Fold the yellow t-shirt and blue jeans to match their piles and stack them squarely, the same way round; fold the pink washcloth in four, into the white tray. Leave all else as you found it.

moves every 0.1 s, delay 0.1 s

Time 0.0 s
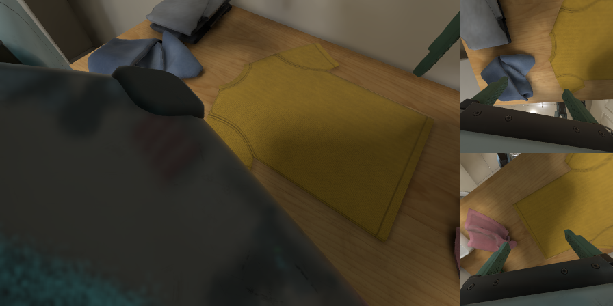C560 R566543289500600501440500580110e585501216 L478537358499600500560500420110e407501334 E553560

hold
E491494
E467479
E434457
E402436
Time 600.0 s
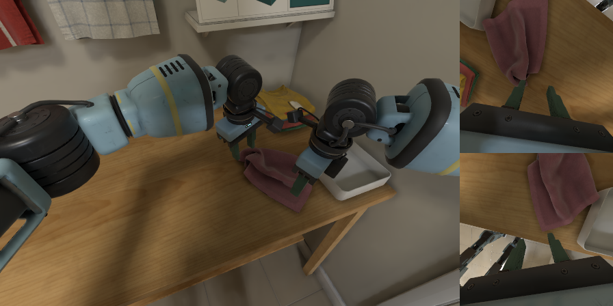C545 R540602322490599507567502574045e612550281 L508602348509599514424516436043e440549297 E500545

R502519501503497498500 L503519502500505503500
R502519501503497498500 L503519502500506503496
R502520501503497499500 L502520502499506503500
R502520501503497499496 L502519502499505503500
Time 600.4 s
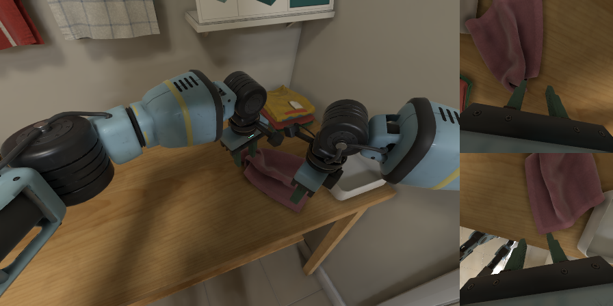C545 R541610322492599510563497578041e613554281 L509611349505599513419512443039e444553296 E500545

R501520501502497499500 L503519502500504502500
R501518501502498499500 L503519502500502501497
R501518501 L502519502
R501518501 L502518502
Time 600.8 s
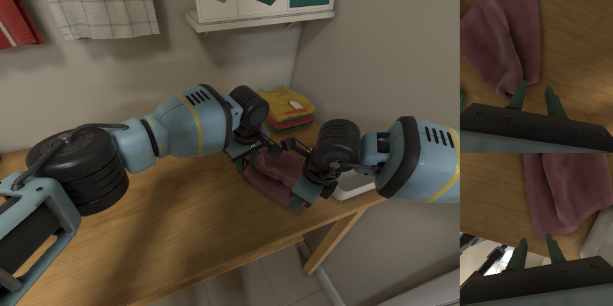C545 R542619323493599514560493580037e613558280 L510619350503599512415509448036e449557295 E500545

R500516501e499504500 L501516502
R500513501 L501514501
R500510501 L501511500
R500509500 L501509500
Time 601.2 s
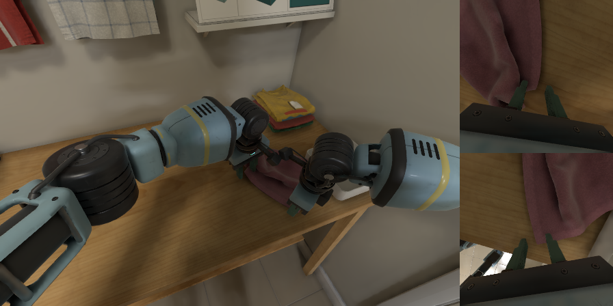C545 R542626323493599514560493580037e612560280 L511626351503599512415509448036e452561294 E500545

R500508500 L501507501
R500506500 L500506501
R500503500 L500504500
hold
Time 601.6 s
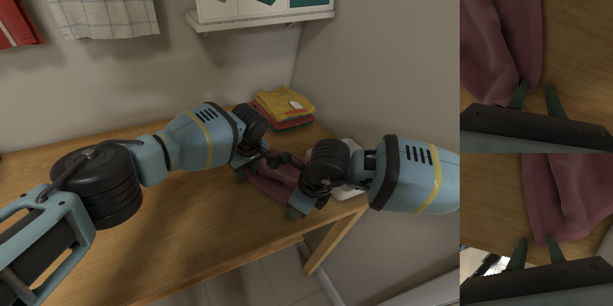C545 R542629323493599514560493580037e612562280 L511629351503599512415509448036e453562293 E500545

hold
R501502501500500500493 L501502500500501501493
R502502502500500500487 L502502501500501501487
R503502503 L503502501
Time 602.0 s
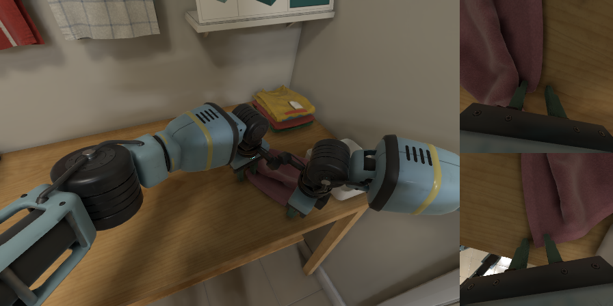C545 R542629324493599514560492580025e612562280 L512629351503599513415509449028e453562293 E500545

R503502503499500500494 L503503501499500500494
R503502504 L503503502
R502502503500500500493 L503503502500500500494
R503502503 L503503502
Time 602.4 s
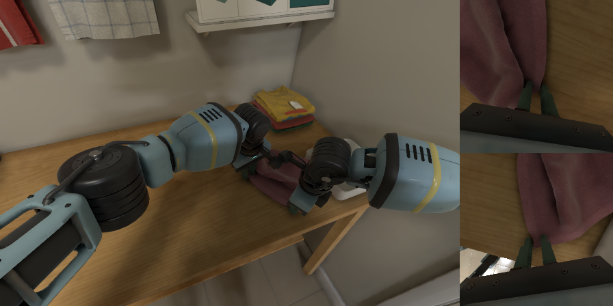C545 R543629325493599514560493580013e612562280 L513629352504599512415509449012e456562293 E500545

R503502503500500501496 L503503501499500501496
R503503504 L503503502
R503503504499501500500 L503503502500500500495
R503503503
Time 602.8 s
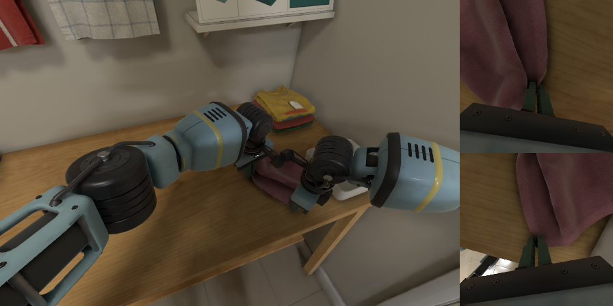C545 R544629326492599514559493580008e612562280 L514629353503599512415509449003e459562292 E500545

L501503501
R502503502500500500500
hold
hold
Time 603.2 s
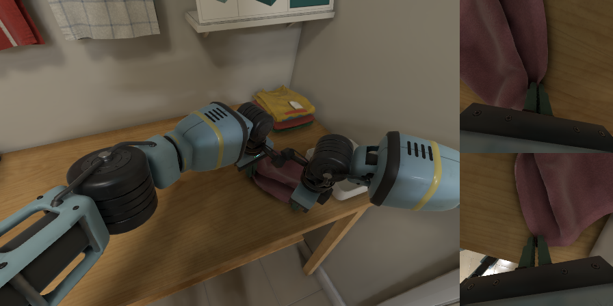C545 R544629327493599514560493580008e612561280 L514629353503599512415509449003e459562292 E500545

R501502501 L501502500
R501498500 L500499500
R500493500 L500494500
R499489500500500500495 L499489499e495492504
R498485499 L498485498e493489505
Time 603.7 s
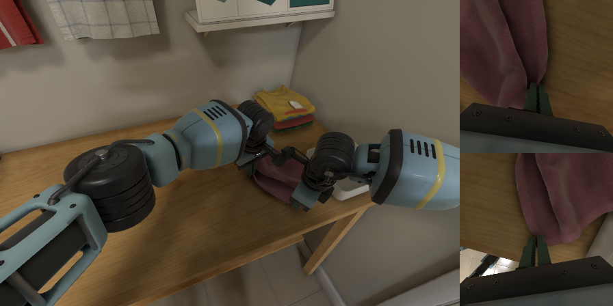C545 R544627326493599514560493580005e612561279 L514627353503599512415509449003e458561292 E500545

R498483498 L498483498
R498483498 L498483498
R499485499 L499484498
R499485499 L499485498
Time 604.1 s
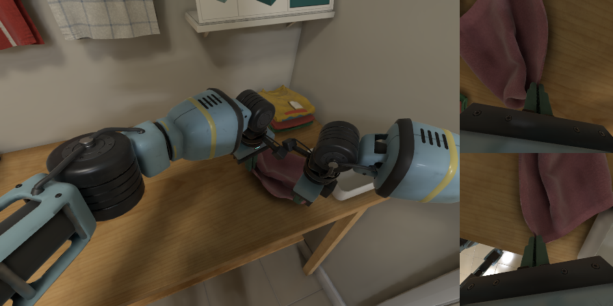C545 R543620326493599514560493580002e613558280 L513620352503599513415509449003e455557294 E500545

R498487499 L499487498
R498490499 L499489499
R499494499 L499494499
R500498500
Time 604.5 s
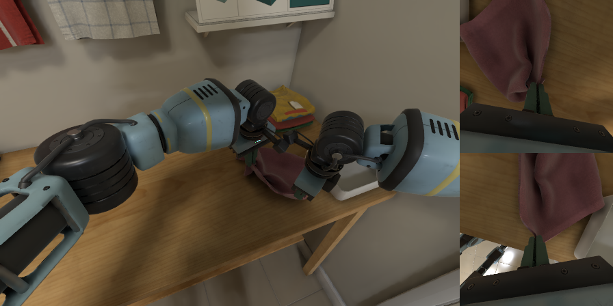C545 R543615325493599514560493580002e613556280 L513615351503599512415509448003e453555295 E500545

hold
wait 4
R499500500
hold
hold
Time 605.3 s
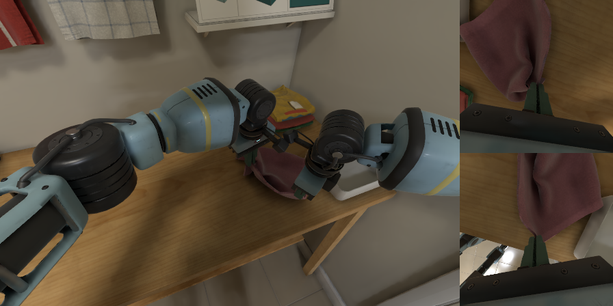C545 R543615325493599514560493580002e613555280 L513615351503599512415509448003e452554295 E500545

hold
R500496500501498500500 L499495499500498500500
R500491501501497500500 L497491498500496499500
R500488502501496500500 L496488498501495498500
R500487502502496500500 L496487497501495498500
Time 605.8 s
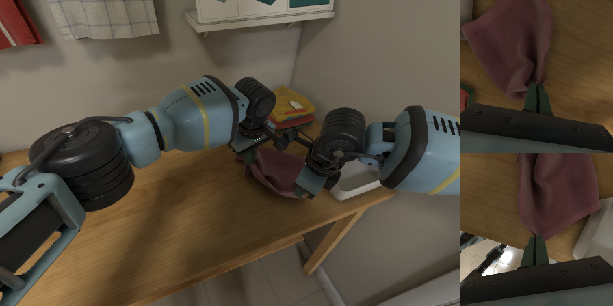C545 R542613326492599514558493581002e613555280 L512613351503599513416510446003e450554295 E500545

R499486502502496500500 L495486497501494498500
R499486502502496500500 L495485497500493498500
R498485503502495500500e502490500 L494485497500493498500
R498485503502494501500 L494485496501493498500
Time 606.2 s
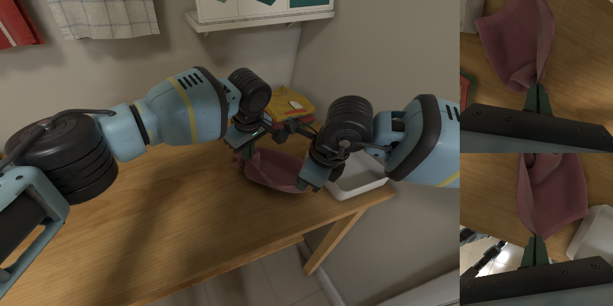C545 R542607327491598517553490584002e614552280 L510607350505599515422513439003e445551296 E500545

R498484502502494501500 L492484496501492498500e485490502
R497484502502494500500 L492483495501492498500
R497483503502494500500 L492483495501492497500
R496483503502494500500 L492483495501492497500
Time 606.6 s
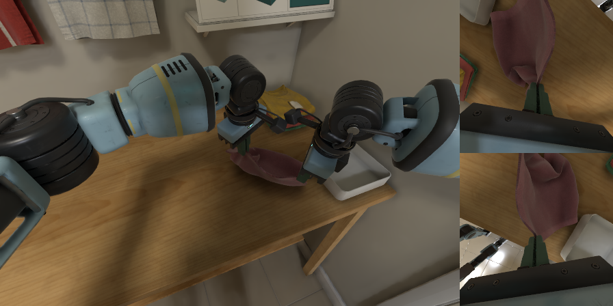C545 R541600328489598519546488588002e614548280 L507600348506598517430517431003e438547297 E500545

R496483503502494500500 L492482495502491497500
R496482503502493500500 L491482494502491498500
R495482504503493501500 L490483494501491498500
R494483503503493501500 L491483494501490497500
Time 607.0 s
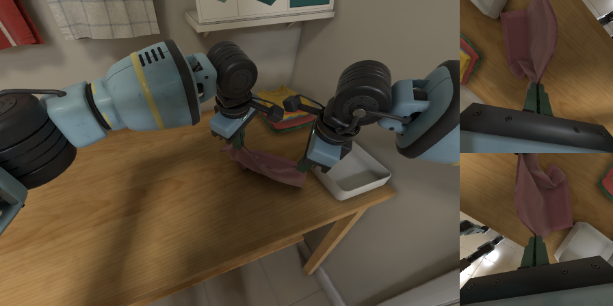C545 R539592329487597521537485592002e613545281 L503592345508597521440521423003e431545297 E500545

R494483503503493500500 L491483494501490497500
R494483504503493500500 L490483494501491497500
R493484504502493501500 L490483493502490497500
R493484504502493501500 L489484493502490497500
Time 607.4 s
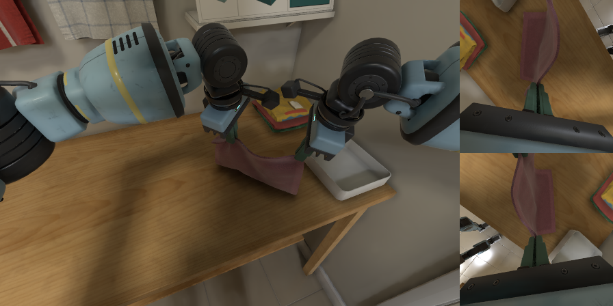C545 R537584331484596524527481594002e612542282 L499584342509597524453525416003e425542296 E500545

R493484504503493500500 L489484493501490497500e485491497
R492485504503493500500e497492502 L490485493501490497500
R491486503503492500500e495491503 L490486493501490497500
R491485504503492501500 L490485493502490497500
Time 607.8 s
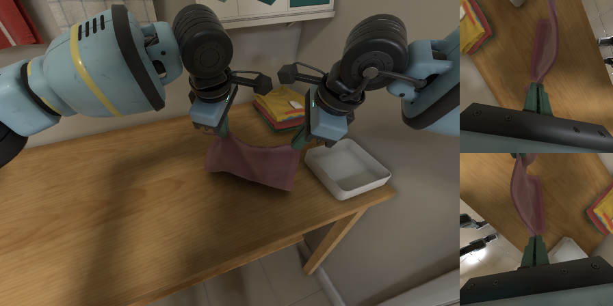C545 R534578332480595525517478596002e611540283 L495577339510595528468530410003e419538295 E500545

R492487504503493501500 L489487493502490497500
R491487504503493501500 L490487493501490497500
R490488503503493500500 L490488493501490497500
R490488504503493500500 L490488493502490497500
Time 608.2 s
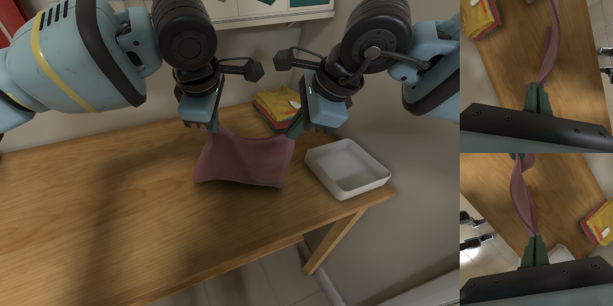C545 R530571334476593527507474596002e608537284 L490571336510594532483533407003e413536293 E500545

R491489504503493501500 L490490493502490497500
R490490503502493501500 L491490493501491497500
R490491503502493500500 L491491494501491497500
R490492504503493500500 L491492494501491498500
